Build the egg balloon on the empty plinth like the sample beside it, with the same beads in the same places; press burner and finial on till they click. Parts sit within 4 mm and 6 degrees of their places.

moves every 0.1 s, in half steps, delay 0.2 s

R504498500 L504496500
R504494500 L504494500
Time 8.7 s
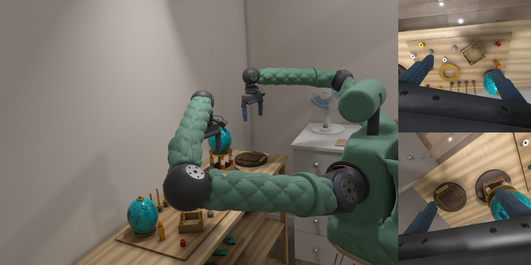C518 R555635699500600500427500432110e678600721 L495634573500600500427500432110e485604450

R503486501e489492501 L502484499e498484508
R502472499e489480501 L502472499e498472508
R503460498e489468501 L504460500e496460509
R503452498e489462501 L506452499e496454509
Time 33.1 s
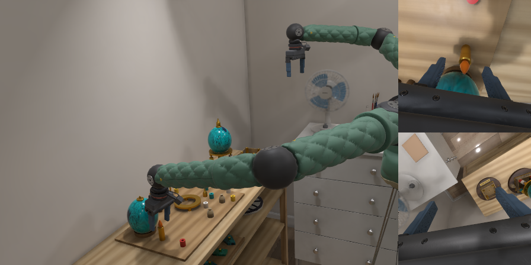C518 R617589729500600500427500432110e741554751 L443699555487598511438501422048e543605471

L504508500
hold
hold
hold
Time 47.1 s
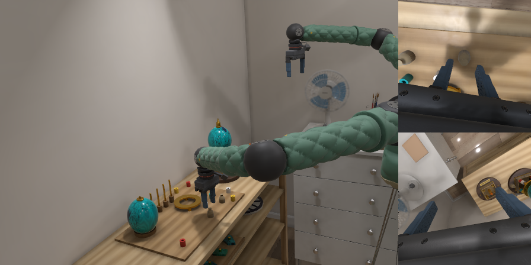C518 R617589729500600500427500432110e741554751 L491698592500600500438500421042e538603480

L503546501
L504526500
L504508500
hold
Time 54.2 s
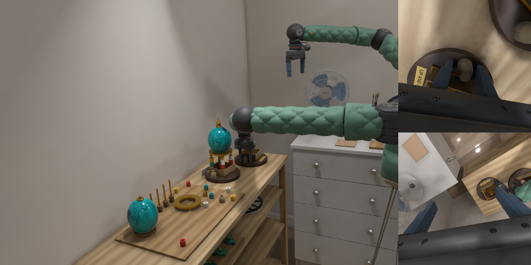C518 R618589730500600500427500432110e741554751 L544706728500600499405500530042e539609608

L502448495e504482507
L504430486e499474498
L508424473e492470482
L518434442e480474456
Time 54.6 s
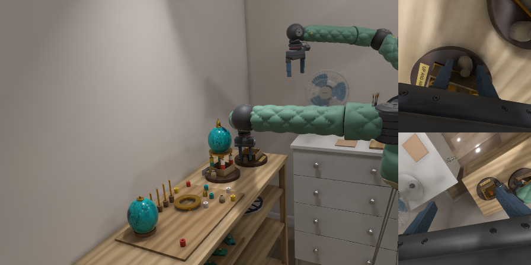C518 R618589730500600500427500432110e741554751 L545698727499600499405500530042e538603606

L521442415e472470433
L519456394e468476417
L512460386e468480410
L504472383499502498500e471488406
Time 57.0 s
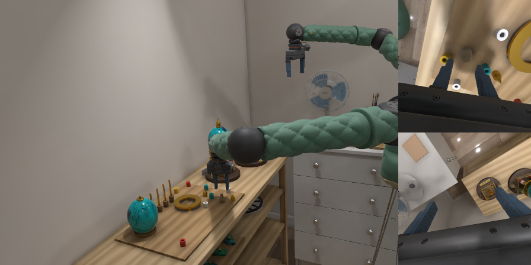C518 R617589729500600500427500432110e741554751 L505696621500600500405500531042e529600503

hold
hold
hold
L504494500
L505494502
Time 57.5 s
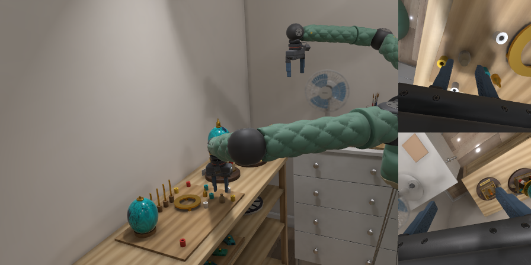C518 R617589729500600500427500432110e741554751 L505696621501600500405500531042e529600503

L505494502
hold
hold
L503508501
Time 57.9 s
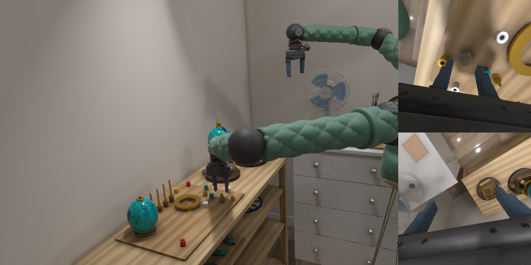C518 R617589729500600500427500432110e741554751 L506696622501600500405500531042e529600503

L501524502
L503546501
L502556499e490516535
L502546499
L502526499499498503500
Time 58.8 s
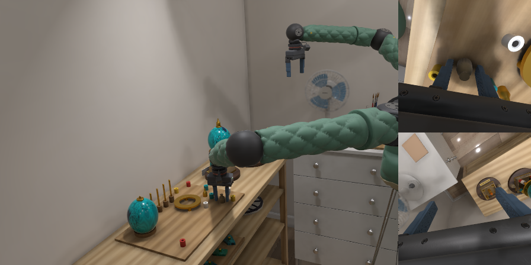C518 R617589729500600500427500432110e741555751 L505708622500600500405500530042e528603507

L502496499500500500480
hold
hold
hold
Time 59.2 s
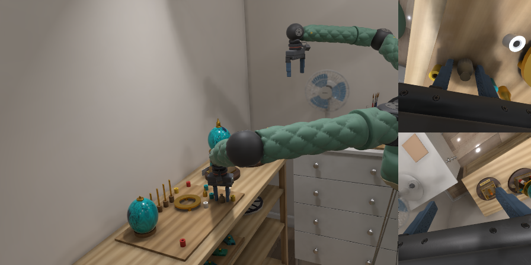C518 R617589729500600500427500432110e740555751 L505708622500600500405500530027e528603507

L503492501
L504472503500500500492
L509448509
L525428525
L542420547e490474540
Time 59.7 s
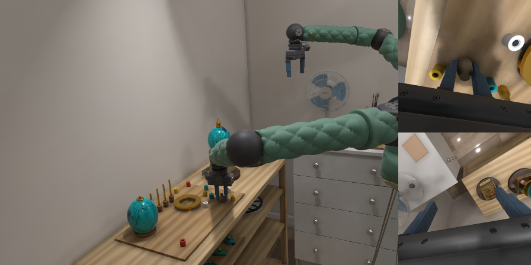C518 R617589729500600500427500432110e741555751 L506705622500600500405500530027e528602506

L557426569e485472563
L565442580500502500500e483476576
L569458587e483484592
L568464593e484486598
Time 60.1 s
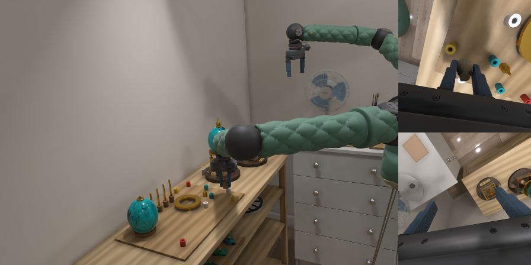C518 R617588729500600500427500432110e741554751 L514691632500600500405500531027e526597514

L566470594e487484604
L565474592e490490609
L564476595e493490611
L562478598e497492614
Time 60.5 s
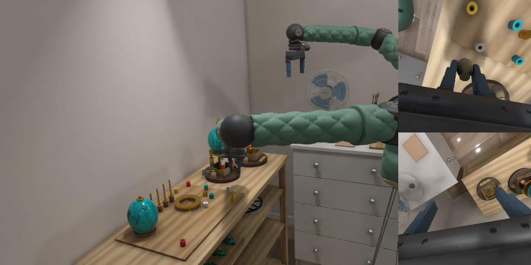C518 R617589729500600500427500432110e740554751 L529684654500600500405500531027e524593532

L559480602e502496623
L558482605e506498622
L556484604e511500622
L552484602e516502619
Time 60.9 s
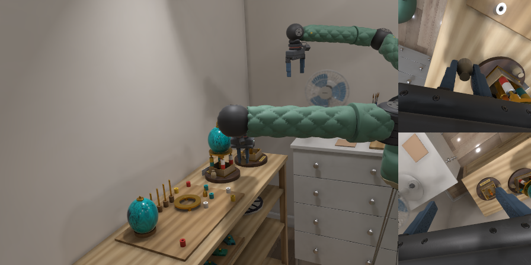C518 R617589729500600500427500432110e740554751 L539681672500600500405500531027e524590554

L548482603e520504619
L548484606e526504621
L543486606e531508622
L540488608e536510617
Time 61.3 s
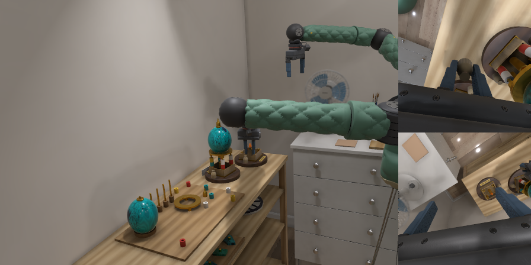C518 R617589729500600500427500432110e740554751 L549679694500600500405500531027e528589576

L535490609e540518617
L533490608e544520613
L529494610e551524616
L525496610e556526613
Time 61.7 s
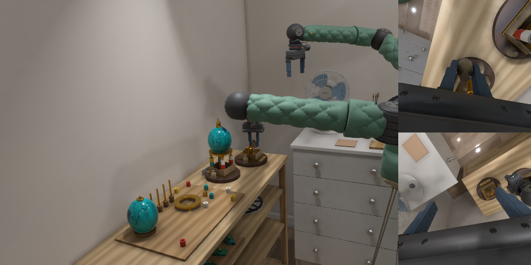C518 R617589730500600500427500432110e741554751 L557677716500600499405500531027e535590598

L518502611e563534618
L515514609e569546615
L509528607e575554609
L504542598503500501500e578562608
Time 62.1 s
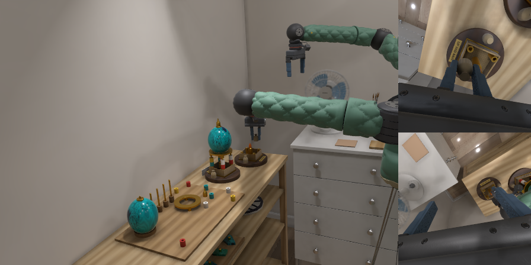C518 R618589730500600500427500432110e741554751 L562678743500600499405500531027e547594619

L500566578e571574591
L496580555e565578571
L494578526e549572551
L496560509e536562535
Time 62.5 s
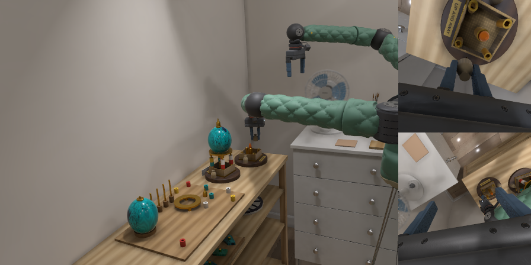C518 R618589730500600500427500432110e740553751 L563688759500600500405501531027e559605636

L497530499e525540525
L500510496
hold
hold
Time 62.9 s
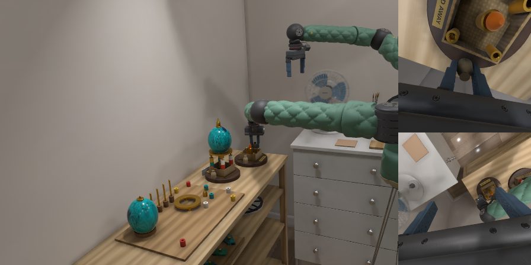C518 R617589729500600500427500432110e740554751 L563699762500600500405500531027e561610638

L498498497
hold
L497498495
L496498493
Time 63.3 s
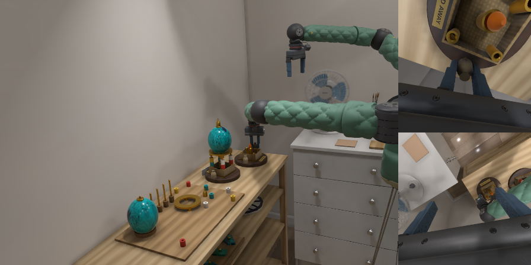C518 R618589730500600500427500432110e740554751 L563699762500600500405500531027e561610638

L496496493
hold
hold
hold
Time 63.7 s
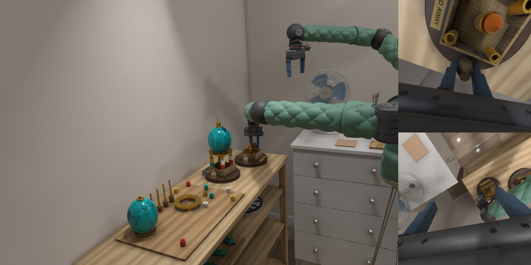C518 R618589730500600500427500432110e740554751 L562700762500600500405500531027e561610638

L501504497
L503510498
L503514498
L501516497
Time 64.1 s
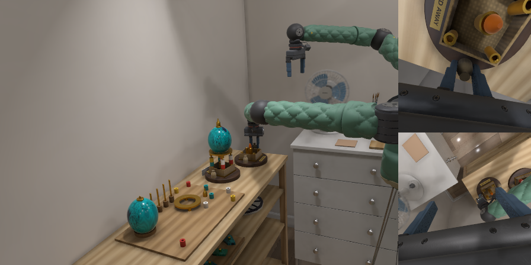C518 R618589730500600500427500432110e740554751 L562701762500600500405500531027e561611638

L500516496
L500514496
L500510496
L501506497
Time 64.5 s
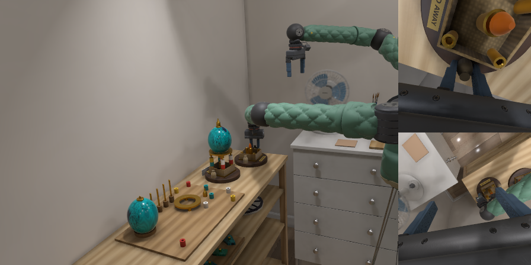C518 R618589730500600500427500432110e740554751 L562705762500600500405500531027e562613638

L501502497
hold
hold
L500498496500500500510
L500498496500500500509
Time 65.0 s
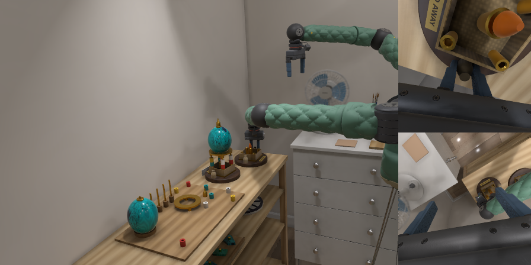C518 R618589729500600500427500432110e740554751 L562706762500600500405500531027e562614638

hold
L499496498
L501482497
L501460497e515494515
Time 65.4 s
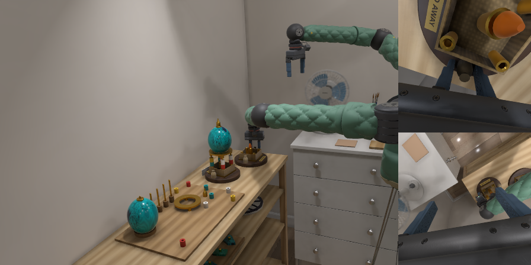C518 R618589730500600500427500432110e740554751 L562706762500600500405500531036e562615638

L500430491e505476509
L500406484e495460496
L498398464e479458479
L496402440e464456460
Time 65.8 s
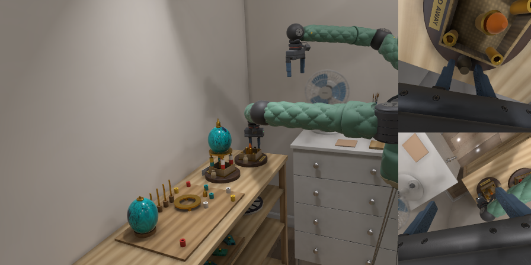C518 R618589730500600500427500432110e740554751 L562697761500600500405500531036e559606636

L489414419e453454439
L488426404e447458426
L483438400e450470427
L479446397e453476423
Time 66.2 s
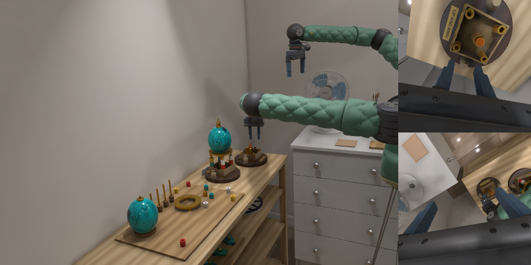C518 R618589729500600500427500432110e740554751 L561679749499600501405499531036e548594621

L473452394e454480418
L470460393e458484416
L462462391e459486410
L458466391e463490409
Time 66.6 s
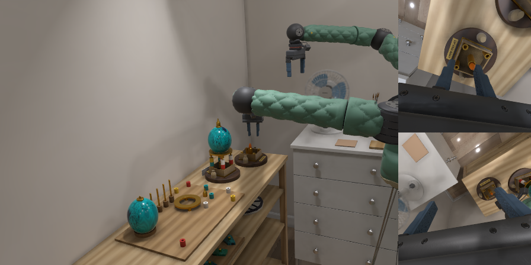C518 R618589730500600500427500432110e741554751 L556667726499600501405499531036e537586601

L452472394e468496415
L448476394e471500411
L443478397e474502409
L440482401e479504413
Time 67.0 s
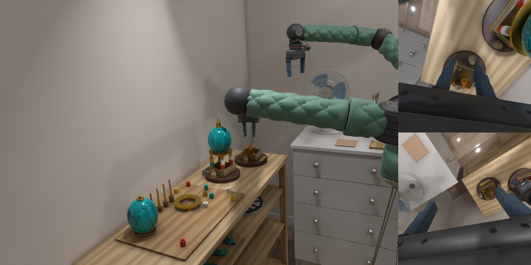C518 R617589729500600500427500432110e741554751 L546661704500600501405499531036e529582579

L438486404e483508420
L432486407e486512421
L427490410e488516422
L424494412e492512429
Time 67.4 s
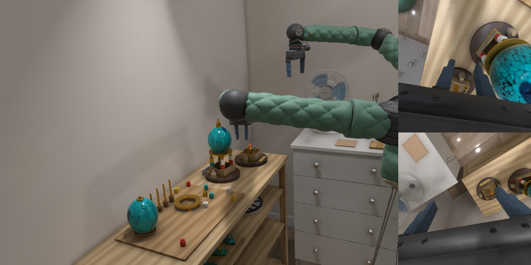C518 R617589729500600500427500432110e741554751 L535659687500600501405500531036e525582559

L421498416e495514437
L420500421e497516445
L414502424e498518451
L413504430e498522460
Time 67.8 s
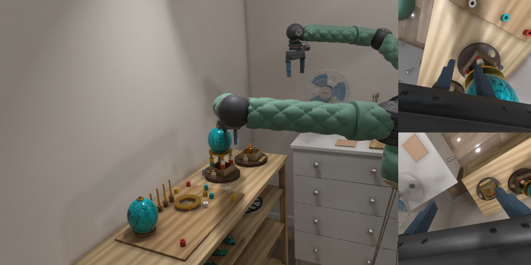C518 R617589729500600500427500432110e741554751 L518659669500600500405500531036e524584541

L407508432e499518466
L409512436e500516475
L407514440
L403514444
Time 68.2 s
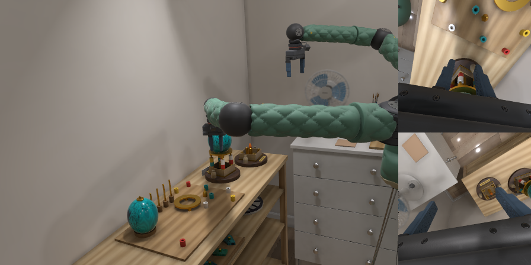C518 R617589729500600500427500432110e741554751 L497661653500600500405500531036e525587530

L403518449500500500500
L403520453e496518514
L402524456e495516524
L400526460e493518533
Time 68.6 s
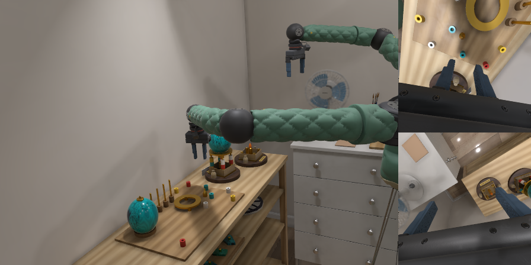C518 R617589729500600500427500432110e741554751 L479665643501600500405501531036e525591525

L399530462e493526541
L402532468e491530553
L415532474e493528554
L433528482
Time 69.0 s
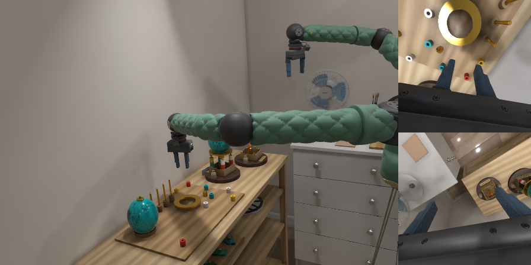C518 R617589729500600500427500432110e741554751 L458671635501600500405501531036e524595529

L462518489
L486504496
hold
L504494500
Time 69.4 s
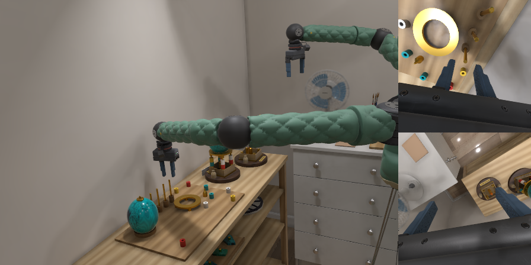C518 R617589729500600500427500432110e741554751 L445677632501600500405501531036e523597533

hold
hold
hold
L505496502
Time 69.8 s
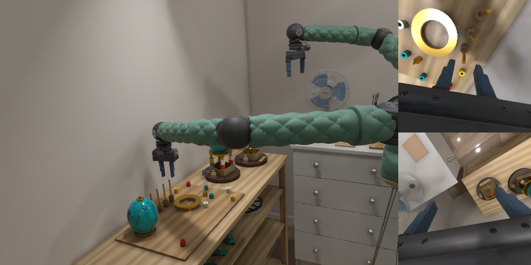C518 R617589729500600500427500432110e741554751 L445677632500600500405500531036e523597533

L508494502
hold
hold
L503496501
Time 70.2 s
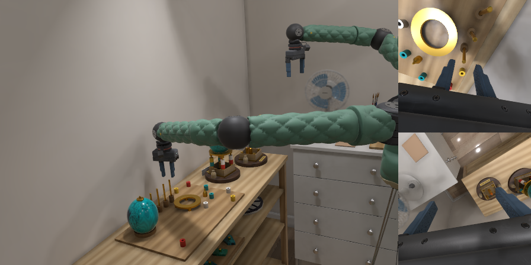C518 R617589729500600500427500432110e741554751 L446677632500600500405500531036e523597533

L503496501
L503500501
L503512498
L504526495498498501500
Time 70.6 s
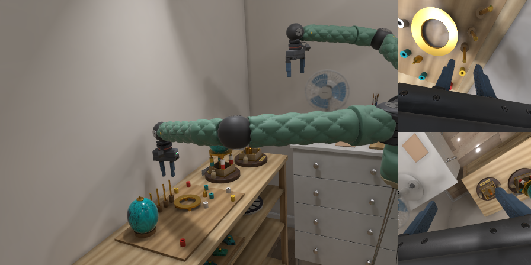C518 R617589729500600500427500432110e741554751 L446677632500600500405500531036e523597533

L504538495
L503542498
L503546501e499524535
L503542501
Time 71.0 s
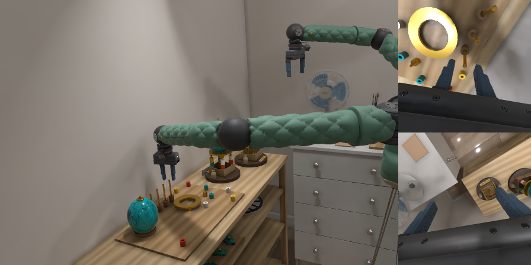C518 R617589729500600500427500432110e741554751 L446684632500600499405500531036e523601534

L503528501
L504514500
hold
hold
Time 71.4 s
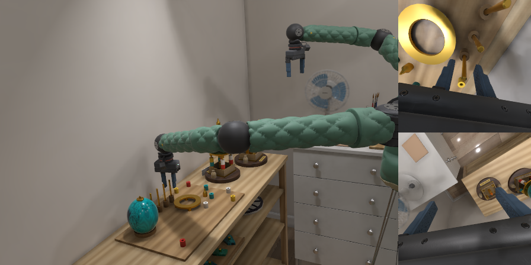C518 R617589729500600500427500432110e741555751 L446692632500600499405500530036e523603535

hold
L503496501
L503496501500500500464
hold
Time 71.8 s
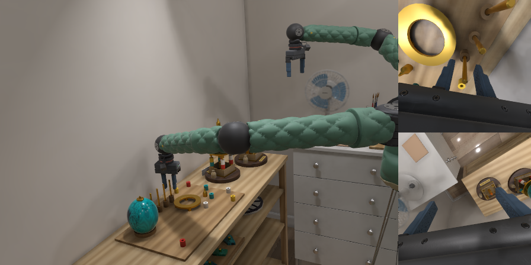C518 R617589729500600500427500432110e741555751 L446692632500600500405500530036e523603535

hold
hold
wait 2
L503486498
L503466498
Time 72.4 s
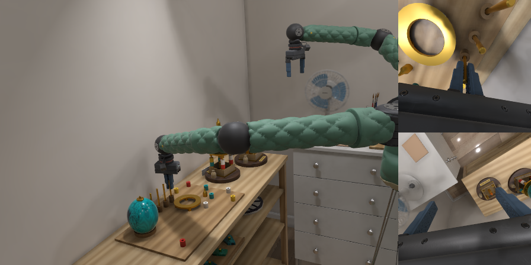C518 R617589729500600500427500432110e741555751 L446692632500600500405500530007e523603535

L507446501
L517436502
L535434506e499478507
L564434517e502474499
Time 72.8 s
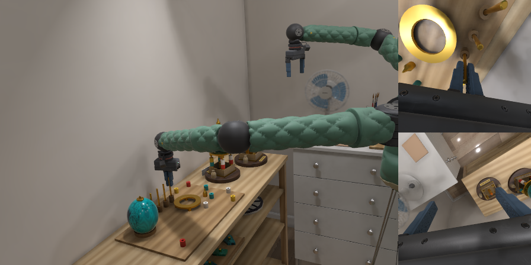C518 R617589729500600500427500432110e741555751 L447684632499600499405500531007e523600533

L587440525e504476491
L601448533e503482496
L603452537e502482503
L600458540e501484513
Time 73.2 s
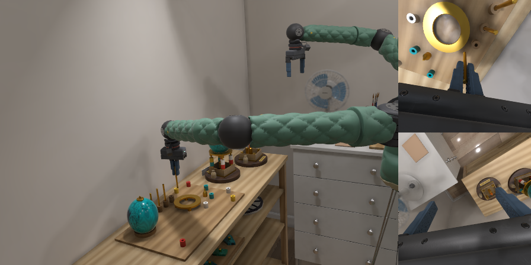C518 R617589729500600500427500432110e741555751 L462673637500600500405500530007e524594527

L601462547e500486521
L601466549e498492529
L598468553e497488540
L597472556e498488545
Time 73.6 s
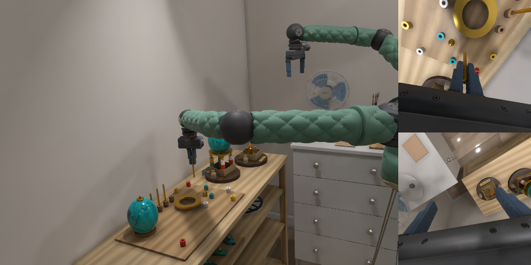C518 R617589729500600500427500432110e741555751 L482665646500600500405500530007e525590527

L598474560e497490552
L597476563e497488561
L594480567e499488567
L592482570e499490576
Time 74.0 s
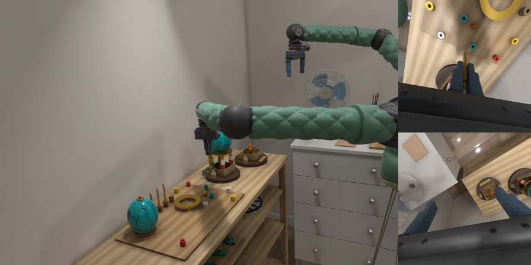C518 R617589729500600500427500432110e741555751 L502661658500600500405500530007e524586534

L588484572e501490580
L587488575502502499500e503490588
L586490580
L582492582
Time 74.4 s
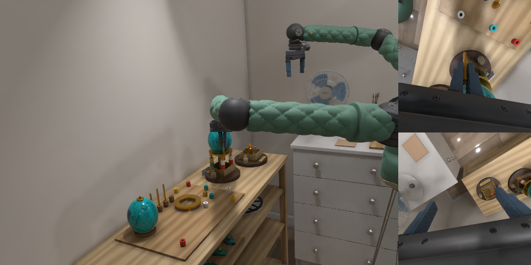C518 R617589729500600500427500432110e740555751 L519659673500600500405500531007e525583547

L577496581e511502602
L577500585e516500610
L574502587e519504613
L571504591e523510615
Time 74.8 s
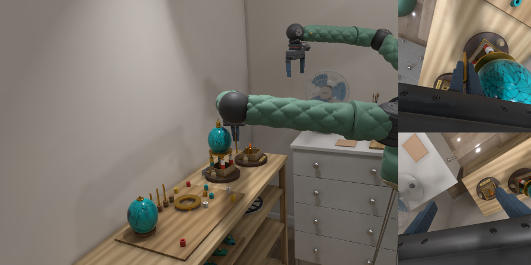C518 R617589729500600500427500432110e740555751 L533658688500600500405500531007e527581565

L567508591e527512615
L562510591
L559514593
L553518594501500502500e541524615
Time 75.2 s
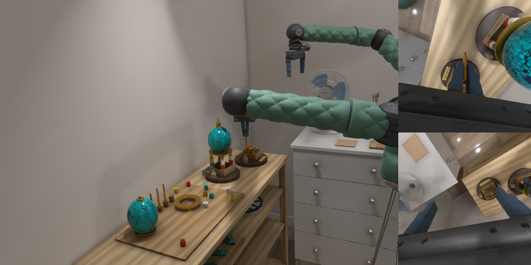C518 R617589729500600500427500432110e740555751 L549660709501600500405501531007e532582585

L552522597e546528616
L548524599e551532611
L542530596e554540610
L538536593e559546609
